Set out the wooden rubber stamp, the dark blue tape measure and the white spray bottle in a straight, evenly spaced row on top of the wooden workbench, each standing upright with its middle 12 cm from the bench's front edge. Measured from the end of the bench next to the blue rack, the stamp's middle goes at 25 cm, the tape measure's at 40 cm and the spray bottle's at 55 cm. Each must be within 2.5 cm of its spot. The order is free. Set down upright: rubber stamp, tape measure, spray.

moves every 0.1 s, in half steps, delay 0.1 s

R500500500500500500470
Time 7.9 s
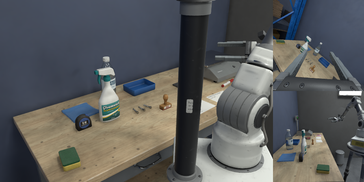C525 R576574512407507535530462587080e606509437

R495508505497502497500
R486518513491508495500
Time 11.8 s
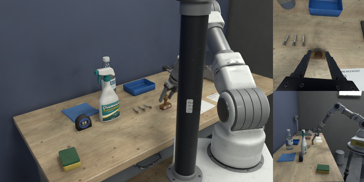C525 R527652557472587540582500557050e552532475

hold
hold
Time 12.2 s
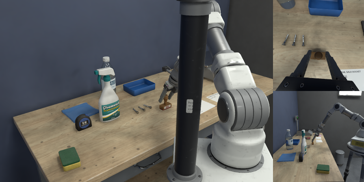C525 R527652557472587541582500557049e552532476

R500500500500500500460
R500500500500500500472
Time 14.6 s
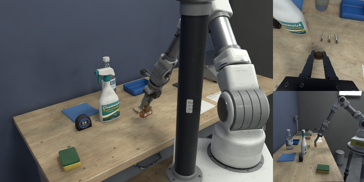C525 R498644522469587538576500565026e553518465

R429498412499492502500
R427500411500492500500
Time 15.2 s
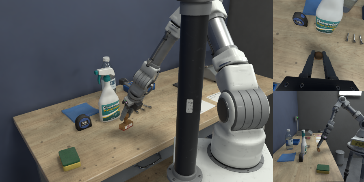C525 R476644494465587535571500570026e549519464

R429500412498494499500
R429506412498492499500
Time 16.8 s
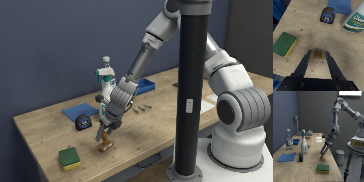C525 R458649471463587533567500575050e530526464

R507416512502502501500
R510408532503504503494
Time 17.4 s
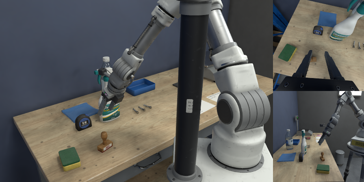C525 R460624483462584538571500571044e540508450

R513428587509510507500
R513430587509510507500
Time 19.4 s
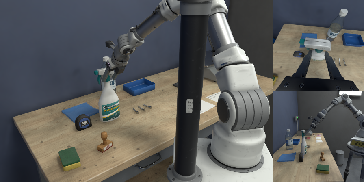C525 R459610526461577551580500561044e546514459

R486528519
R493514509
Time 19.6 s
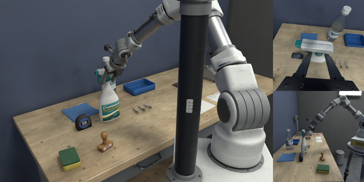C525 R457614528461577551580500561044e544518462

R497504503
hold
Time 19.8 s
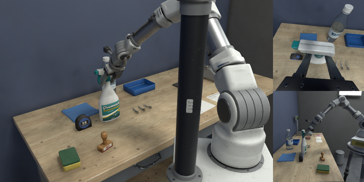C525 R456616530461577551580500561044e543519463

hold
R500500500500500500460
R500500500500500500460
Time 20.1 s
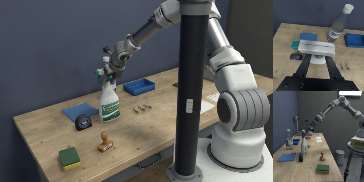C525 R456616530461576551580500561044e543519463

R500500500500500500462
hold
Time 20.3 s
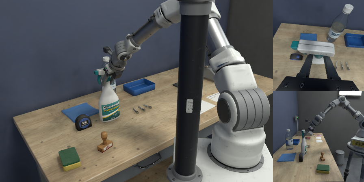C525 R456616530461576551580500560033e543519463

R500490500
R498476499
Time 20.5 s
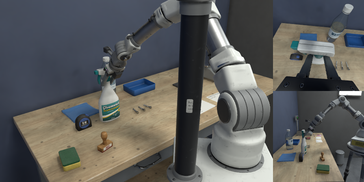C525 R456616530461576551580500560033e543519464

R498460499
R500450500
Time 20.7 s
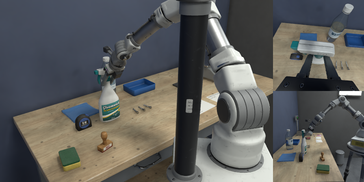C525 R456616530461577551580500561033e543519463

R502456499
hold
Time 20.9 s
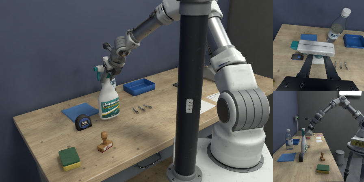C525 R456611530461577551580500561033e545518463

R501488498
R500496500
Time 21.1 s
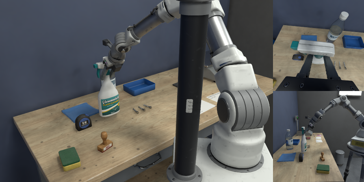C525 R456608530461577551580500560033e546517462

hold
R502496499
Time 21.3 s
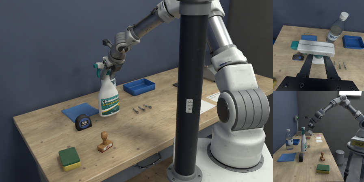C525 R456608530461577551580500561033e546517462

R516494496
R534494491
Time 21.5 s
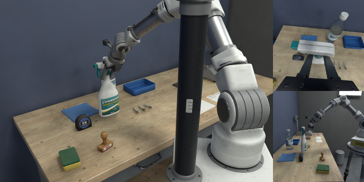C525 R456608530461577551580500561033e546517462

R558494487
R573494483
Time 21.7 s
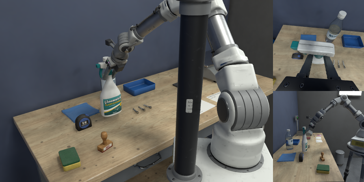C525 R460608529461577551580500561033e548515461

R588494481
R595494479
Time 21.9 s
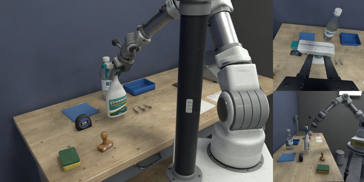C525 R468608527461577551580501561033e551511458

R602496477
R600496476
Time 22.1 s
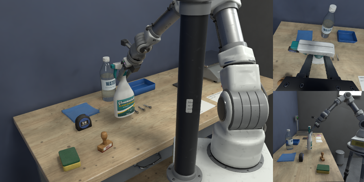C525 R478608525461576551579501561033e556507453

R600496476
R602496479
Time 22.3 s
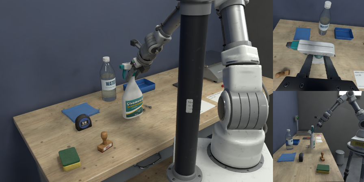C525 R488607522460577551579501561033e560503448

R602496479e558482464
R602498479e580492475
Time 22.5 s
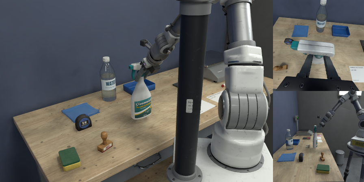C525 R498607520461577551579501561033e563500442

R595506479e595506487
R580518483e593518501
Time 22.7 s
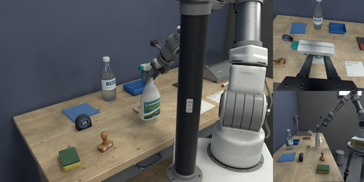C525 R509607518461577551580500561033e571499440

R549530489e585534524
R520534495e562540538
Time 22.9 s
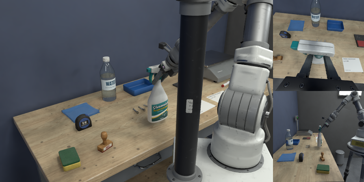C525 R516610516461577551580500560033e581500440

R501530498e541536539
R500518500e524526525
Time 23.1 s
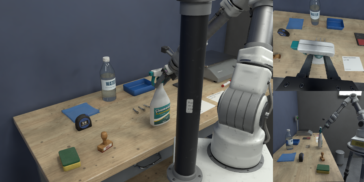C525 R517613516461577551580500561033e587504443

R501506498e511512511
Re502504501
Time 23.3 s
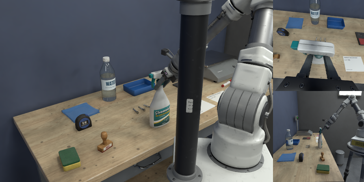C525 R517616516461577551580500561033e591507447

hold
hold
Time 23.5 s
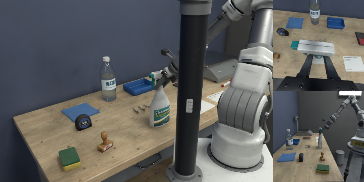C525 R517616516461577551580500560033e591508447

R501498498
R501502498500500500511
hold
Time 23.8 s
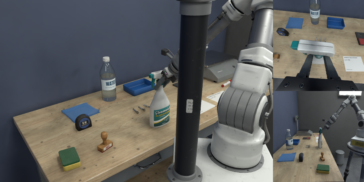C525 R517616516461577551580500560033e591508447

R500500500
R500498500
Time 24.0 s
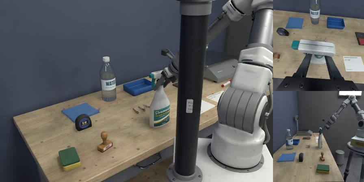C525 R517616516461576551580500560044e591508447

R503492497
R507484490
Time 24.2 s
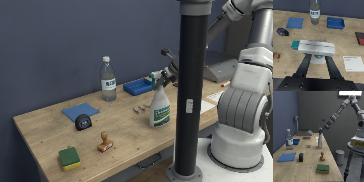C525 R517616516461577551580500560044e591508447

R516468480
R526450468
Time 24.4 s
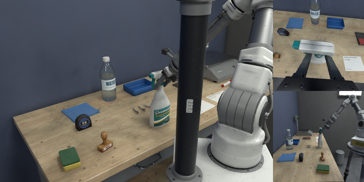C525 R518614515461576551580500561044e591506445

R530440461
R529440456
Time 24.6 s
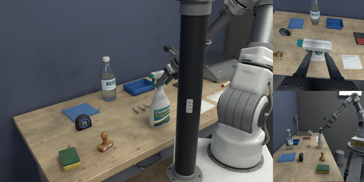C525 R520610512461576551580500560044e588501437

R527442458500500500536
R511458460e419466402
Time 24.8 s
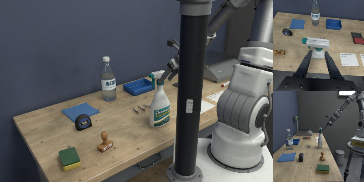C525 R523603508461576552580500560044e582495425

R488482461498500499500e427480436
R471502463496498499500e415490455
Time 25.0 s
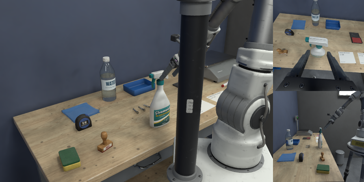C525 R525598504461576552580500560068e574491414

R467504462e397494452
R456504456499500498500e404500448
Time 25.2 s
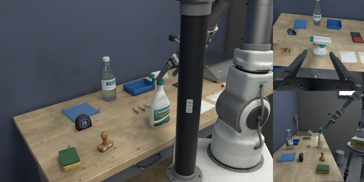C525 R522598500461577551580500560080e566490409

R436510447497500497500e440502456
R422522438e481502478
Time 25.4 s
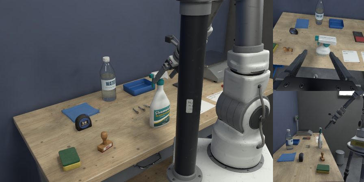C525 R518599496462578550580500561080e555489404

R412526438497500497500e521498512
R416526443495500496500e574498569
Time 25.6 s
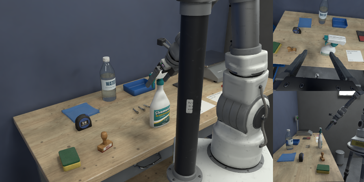C525 R513600491463579549580500561080e552490401

R428522461e595510618
R437524474496498499500
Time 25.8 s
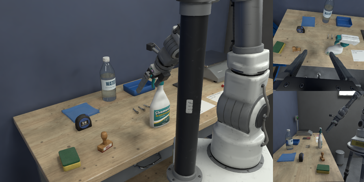C525 R501603483464580548580499560080e558489406

R435526482
R422532488497500497500
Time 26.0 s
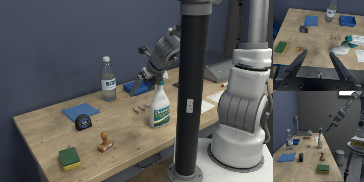C525 R497605481464580547580500560080e567491420

R411540500497500497500
R405548513497500497500
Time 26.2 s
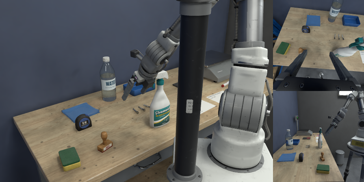C525 R488609479465581546580500561080e567495433

R406550523496500499500
R409550535496500499500e435576596
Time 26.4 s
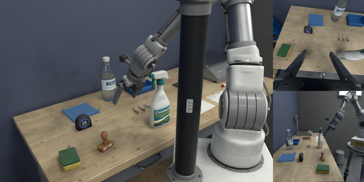C525 R478614480466583545580500561080e561502446

R408550540e433578583
R409550543499500498500
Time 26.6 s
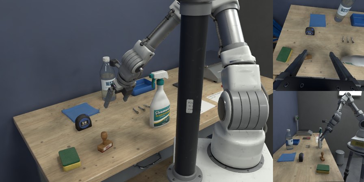C525 R469619484467584544580500560080e555510456

R411548542497500497500
R411550543
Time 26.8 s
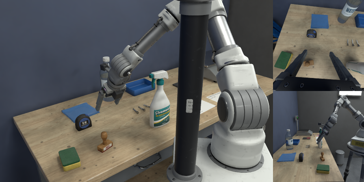C525 R459624488468584543580500560080e547518463

R411550543498498499500
R415550543498498499500
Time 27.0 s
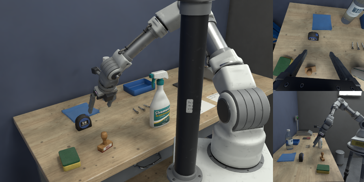C525 R450630492469585542580499560080e539526468

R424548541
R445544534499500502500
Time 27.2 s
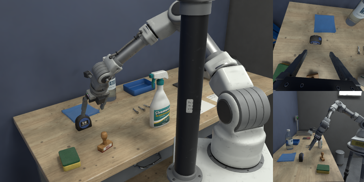C525 R442635496470586541579499561080e532533471

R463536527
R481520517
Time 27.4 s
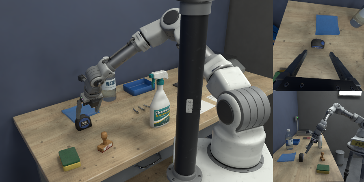C525 R436640499470586540579499561080e527540472

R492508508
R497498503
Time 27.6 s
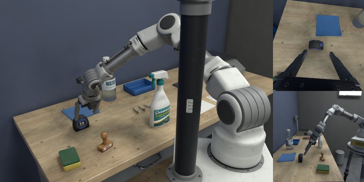C525 R433644502470586540579500561080e525543473

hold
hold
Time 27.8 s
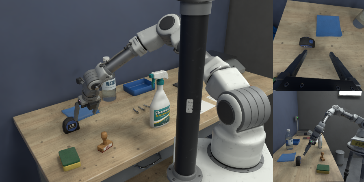C525 R433644502469586541579500561080e525544473

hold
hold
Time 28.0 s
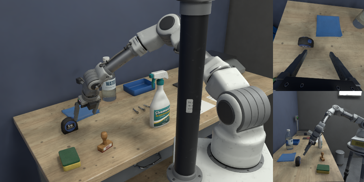C525 R433643502469586541579500561080e525544473

R488496492
R473494484
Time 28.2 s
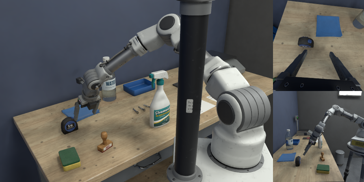C525 R433643502469586541579500561080e525544473

R453490474500498500500
R443490474
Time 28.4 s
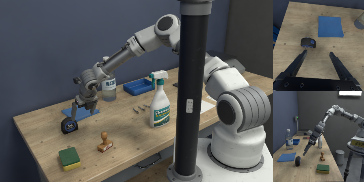C525 R429643500469586541579500561080e523544472

R446496478500498500500
R458506486
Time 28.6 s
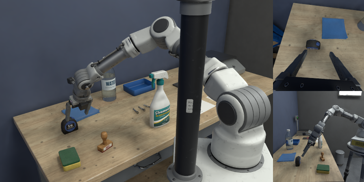C525 R423642497469586540579500562080e519545470

R476508495
R490506499
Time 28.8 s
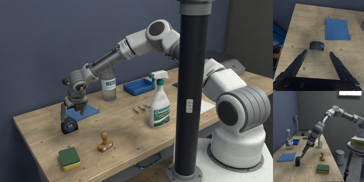C525 R420642496469586540579500562080e516547469

hold
hold
